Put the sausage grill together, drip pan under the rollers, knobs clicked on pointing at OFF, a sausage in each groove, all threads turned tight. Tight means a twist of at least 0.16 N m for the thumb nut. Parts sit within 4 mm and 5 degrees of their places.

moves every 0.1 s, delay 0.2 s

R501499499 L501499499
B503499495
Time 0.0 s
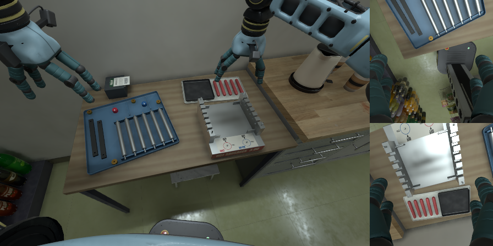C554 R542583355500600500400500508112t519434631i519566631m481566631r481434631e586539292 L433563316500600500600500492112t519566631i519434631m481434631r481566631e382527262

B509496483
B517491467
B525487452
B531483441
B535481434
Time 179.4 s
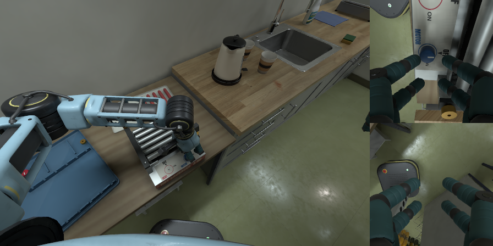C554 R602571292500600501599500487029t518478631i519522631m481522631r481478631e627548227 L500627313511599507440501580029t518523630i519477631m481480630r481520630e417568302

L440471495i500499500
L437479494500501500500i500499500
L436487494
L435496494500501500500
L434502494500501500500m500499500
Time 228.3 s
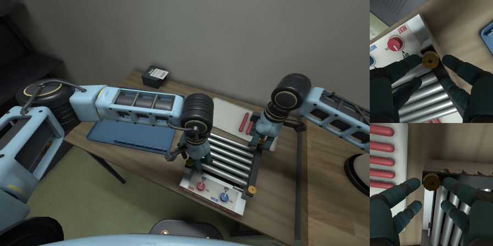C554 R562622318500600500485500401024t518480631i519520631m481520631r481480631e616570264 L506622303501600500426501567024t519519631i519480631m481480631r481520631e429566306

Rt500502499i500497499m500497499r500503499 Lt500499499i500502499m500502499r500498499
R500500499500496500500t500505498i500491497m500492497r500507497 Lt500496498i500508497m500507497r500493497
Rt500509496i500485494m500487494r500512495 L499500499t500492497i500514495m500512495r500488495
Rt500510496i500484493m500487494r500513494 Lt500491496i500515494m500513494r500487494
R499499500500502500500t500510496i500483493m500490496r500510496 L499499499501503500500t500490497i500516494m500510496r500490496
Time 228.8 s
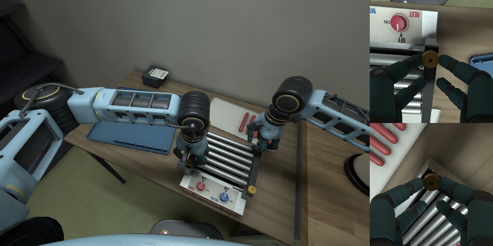C554 R562623317500600500520500402017t518484631i519517631m481512630r481488629e616570263 L505623304500600500406500535017t519516630i519482631m481488629r481513630e428568306

R499499502500514500500m500494498 L501499498500515500500
R499499504500530500500 L504499497500530500500i500516494
R500499507500548500500 L506499495500548500500
R501499509500560499500e496502506 L506500492500561499500
R504499509500567499500e497501505 L505500490500568499500
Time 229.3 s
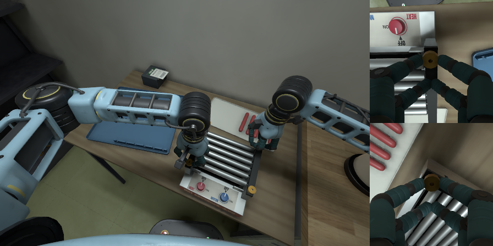C554 R562623317500600500505500400015t518485630i519516631m481506627r481494627e616570264 L505623303500600500413500550016t519514630i519483630m481494627r481506627e429567306

R506499509500570499500 L504499489500570500500
R508499507501571500500 L501499488500571500500
R509499505501572500500 L499500487500571500500
R510499503500571500500 L496500488500572500500e500491501
R510499501500571499500 L494500489500572500500e499490501
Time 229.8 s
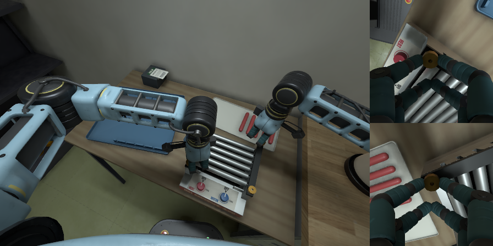C554 R564622322500600500413500450015t518485630i519517631m481506628r481494627e615571264 L508622299500600500505500600015t519514630i519483631m481494627r481506627e432563307

R510499498500571499500 L492500490500572500500e496490501
R510499496500571499500 L490499492500571500500
R509499493500571500500 L488499494500571500500
R507499492500571500500 L487499497499571500500
R505499490500571500500e505499490 L487500499499571500500
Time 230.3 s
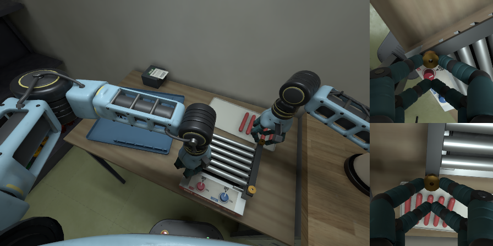C554 R569622322500600500415500553015t518485630i519516631m481506628r481494627e616573261 L505622295500600500591500542015t519515631i519483631m481494627r481506627e430559307

R503499489500571500500e505498491 L487500502500571500500
R501499488500571500500 L488500504500571500500
R498499488500572500500 L489500506500572500500
R496499489500572500500 L491500508500572500500
R494499490500572500500 L493500510500572500500
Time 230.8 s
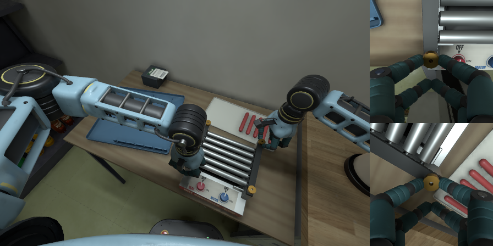C554 R571622317500600500507500600015t518484630i519516631m481506628r481494627e619573257 L501622295500600500579500439015t519515631i519483630m481494627r481506627e425556307

R492499491500571500500 L495499511500571500500
R490499493500571500500 L498500511500571500500
R489499495500571500500 L501500511500571500500e501492501
R488499497500570500500t500508498i500488496m500496498r500505498e494507506 L503500510500571500500
R489499499500562500500t500503499i500496498m500498499r500502499e494506507 L505500509500572500500
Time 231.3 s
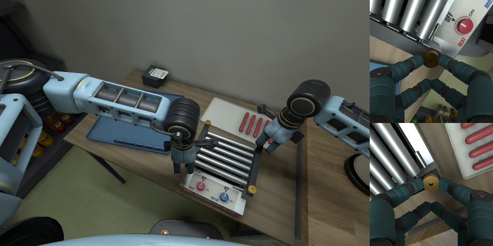C554 R568622313500600500592500540015t518484630i519515631m481506628r481494627e618575256 L499622300500600500483500401015t519515631i519483630m481494627r481506627e424554307

R491499500500550500500t500499500i500501500m500501500r500499500 L507500508500570499500t500492497i500512496m500504498r500495498
R494499500500531500500t500497500i500503500m500503500r500497500 L507500506500562499500t500498499i500504499m500502499r500498499
R497499500500513500500t500495500i500505500m500505500r500495500 L506499503500550500500t500501500i500499500m500499500r500501500
R501499499500490500500 L504499501501532500500t500503500i500497500m500497500r500503500
R504499498500471500500t500499500i500502500m500508501r500493501 L501499500501513500500t500505500i500495500m500495500r500505500
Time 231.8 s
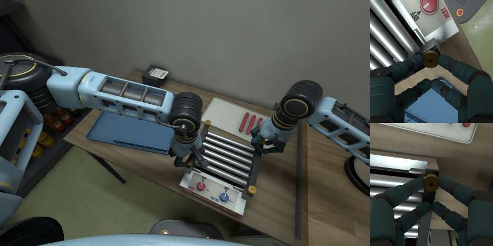C554 R565622313500600500594500465021t518482631i519518631m481508628r481491628e616578258 L501622304500600500407500463017t519516631i519483631m481493627r481507627e427552307

R507499498500452500500t500499500i500501500m500509502r500492502 L498499499501490500500t500506500i500494500m500490502r500510502
R509499500500439500500i500501500m500509502r500492502 L495499497501471500500t500504500i500497500m500489503r500511503
R510499502500432500500m500506502r500494502 L493499495500452500500i500499500m500491503r500509503
R510499504500430500500m500504501 L491499493500439500500i500501500m500494502r500506502
R508500506500429500500m500503501r500497501 L492499492500432500500r500504501
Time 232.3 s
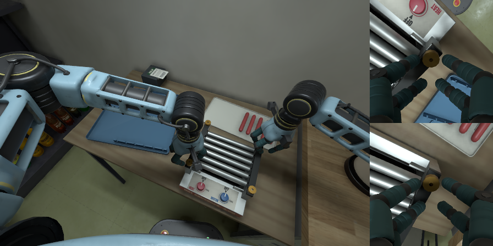C554 R567622313500600500597500523027t518478631i519522631m481519630r481482630e618575256 L501622304500600501408500462029t519522631i519477631m481483629r481517630e426552307

R506500508501429500500 L493500490500429500500
R504499509501428500500 L495500489500429500500m500498500
R503499509500428500500e499494507 L497500488500429500500e499502500
R500499510500428500500 L500500488500429500500
R498499510500429500500 L502500488500428500500
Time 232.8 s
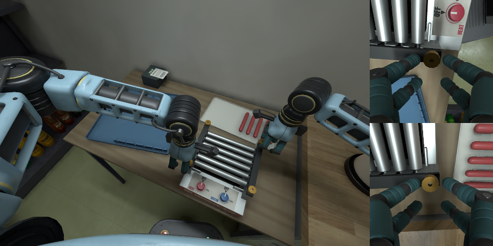C554 R571622316500600500526500597028t518478631i519522631m481522631r481478631e619573257 L499622300499600500486500401028t519522631i519478631m481478631r481522631e424554306

R495499510500429500500 L504500489500428500500
R493499509500429500500 L506499491500428500500
R491499507500428500500 L508499492500429500500
R489499505500428500500 L510499494500429500500
R488499502501428500500 L511500497500429500500
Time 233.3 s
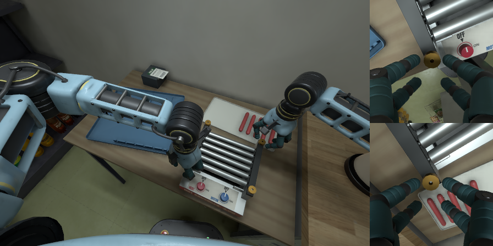C554 R570622321500600499426500568028t518478631i519522631m481522631r481478631e616572262 L501622296500600499581500441028t519522631i519478631m481478631r481522631e426556307

R488500500501429500500 L511500499500428500500
R488499498500429500500e497494508 L510500502500428500500
R488499496500429500500e498495506 L509500504500428500500
R489499493500429500500e499495504 L508499506500429500500
R491500491500428500500 L506500507500429500500
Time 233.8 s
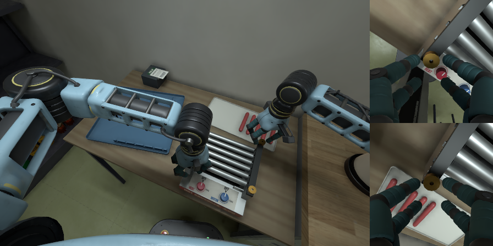C554 R565622322500600500406500466028t518478631i519522631m481522631r481478631e615571265 L505622295500600499589500545028t519522631i519478631m481478631r481522631e430560307

R494499490500428500500 L504500509500429500500
R495499489500429500500 L502500510501428500500e501503500
R498499488500429500500 L500499510500428500500
R499499488500430500500t501504500i500495500m500496500r500504500 L497499510500429500500
R501499489500438500500 L495499509500429500500
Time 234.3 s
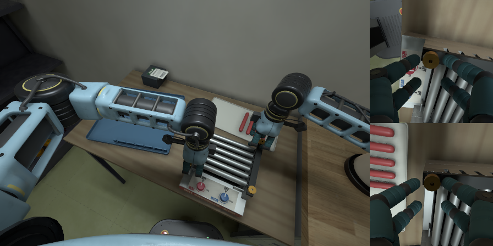C554 R562622318500600500486500401028t518478631i519522631m481522631r481478631e616570264 L508622299501600500502500600028t519522631i519478631m481478631r481522631e431562307

R502499491500450500500t500504500i500495500m500496500r500504500 L493500509500430500500t500496500i500505500m500504500r500495500
R502500494500469500500t500504500i500495500m500496500r500504500 L492500506500438500500
R500500497500485500500t500504500i500495500m500496500r500504500 L493500504500450500500t500496500i500505500m500504500
Rt500499500i500501500m500496500r500504500 L495500502500469500500t500496500i500505500m500504500r500495500
Rt500503499i500494498m500496499r500504499 L497500501500485500500t500496500i500505500m500504500
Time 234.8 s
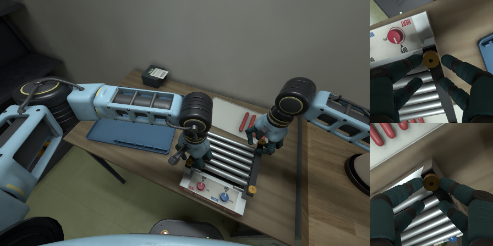C554 R563622315500600500559500420018t519483631i519517631m481517631r481483631e618568262 L506622303501600500416501554021t519519631i519481631m481481631r481518631e429565306

Rt500507497i500487495m500491496r500509496 Lt500501500i500499500m500504500
Rt500511496i500482493m500487494r500513494 Lt500498499i500505498m500503499r500497499
Lt500494498i500512496m500508497r500491497
Ri500483493 Lt500489496i500517493m500513494r500486494
Rm500495498 Li500517493
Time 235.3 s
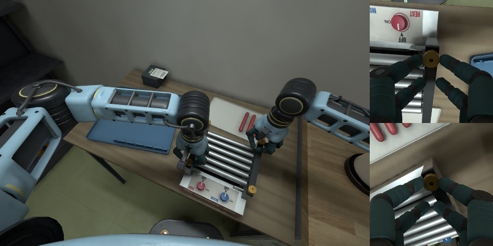C554 R562622315500600500561500421016t519484630i519516631m481507627r481494627e618568262 L505622304501600500407501536018t519517631i519483631m481486630r481513631e428566306

R499499500r500505498 Lt500489496i500518493m500508496r500492496
hold
R498498500
Lm500506498
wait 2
R497499502500514500500 L501499498500514500500
R496499505500530500500 L503499497500530500500
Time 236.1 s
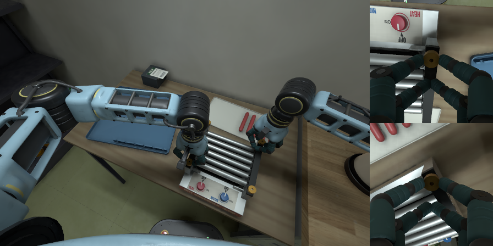C554 R562622315500600500561500420015t519485630i519516631m481506627r481494627e617568262 L505622304501600500407501536015t519516630i519484631m481493628r481505627e428566306

R496499508500549500500e495500508 L505499494500549500500
R496499510501561500500e494502508 L505499492500561500500
R498499511501568499500e495503507 L505499490500568500500
R500499511500571499500 L503500488500571500500
R503499511500572500500 L500499488500572500500
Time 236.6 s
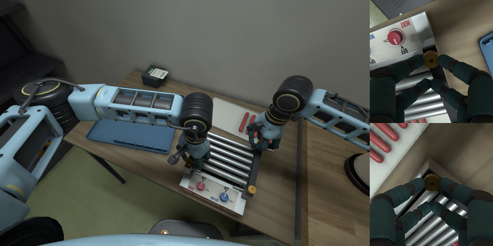C554 R561622317500600500506500400015t519485630i519517631m481506627r481494627e616570264 L507622302501600500444500583015t519515630i519484631m481493628r481505627e431564307

R505499510501572500500 L498499488500572500500
R507499508501571500500 L495499488500571500500
R509499506500571499500 L493500489500571500500
R510499504500571499500i500481492 L491499491500571499500
R510499501500572499500 L489499493500572500500
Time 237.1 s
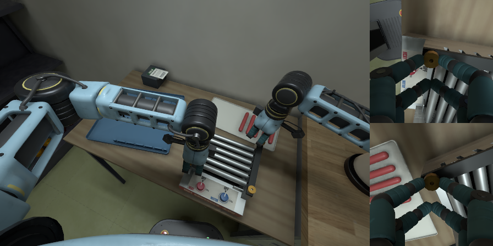C554 R564622322500600500414500449015t519485630i519517631m481506627r481494627e614572265 L507622297500600500547500588015t519516630i519484631m481493628r481505627e431561307

R510499499501572500500e504500493 L488500495500572500500
R510499496501571500500e505499492 L487500497500572500500
R509499494500571500500e506499490 L487499500500571500500
R508499492500571500500i500483493 L487499502500571500500
R506499490500572500500 L488499505500571500500
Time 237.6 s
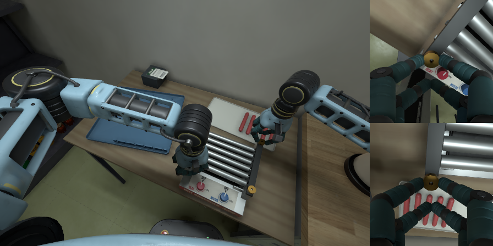C554 R569622322500600500414500552015t519484630i519515631m481506627r481494627e616572262 L503622295500600500600500499015t519516631i519484631m481493628r481505627e428558307

R504499489500572500500 L489500507500571500500
R501499488500572500500 L491500509500572500500
R499499488500571500500 L493500510500572500500e496492499
R496499489500571500500 L496499511500572500500e498490500
R493499489500571500500e501502497 L498499511500571500500
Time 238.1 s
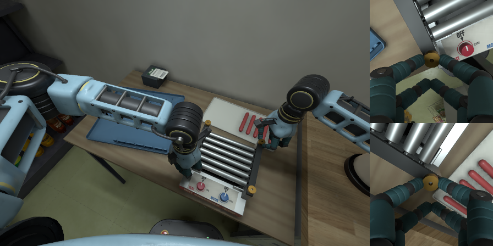C554 R571622317500600500506500600015t519484631i519515631m481506627r481494627e618573257 L499623297499600500546500411015t519516631i519485631m481493628r481505627e424555307

R491499491500572500500 L501499511500571500500
R490499492500572500500 L503500510500571500500
R488499495500571500500 L506500509500572499500
R487499497500570500500t500508497i500488495m500496498r500504498 L507500507500570499500t500492497i500512495m500505498r500495498
R488499499500562500500t500503499i500496498m500499499r500501499 L507499505500562500500t500497499i500504498m500502499r500498499
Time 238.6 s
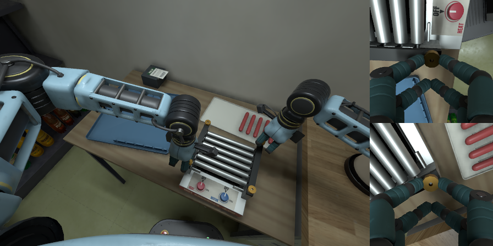C554 R568622313500600500591500541015t519484631i519515631m481506627r481494627e618575256 L499622302499600500443500418015t519516631i519485631m481493628r481505627e425552307

R490499500500550500500t500499500i500501500m500501500r500499500 L506499503500550500500t500501500i500499500m500499500r500501500
R493499501500531500500t500496500i500502500m500503500r500497500 L504499501500532500500t500503500i500497500m500497500r500503500
R497499500500513500500t500494500i500504499m500505500r500495500 L501499500500513500500t500505500i500496500m500495500r500505500
R501499499500490500500t500496500i500503499 L497499498500490500500t500506500i500495500m500490502r500511502
R504499498500471500500t500499500i500502500 L494500497500471500500t500503501i500497500m500490503r500512503
